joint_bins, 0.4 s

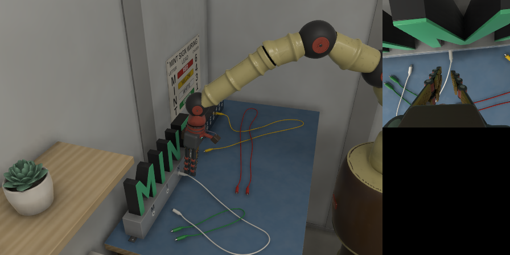R joints -4 34 21 71 -3 47 22, 755 47 100, 11 -3 -99, -26 -96 0, 26. Torso joints 259. Base. Camera 571 1056 909, 15 -84 -52, -99 -15 -4

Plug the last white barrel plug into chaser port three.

103 143 122 111 122 140 194 69 128 128 128 128
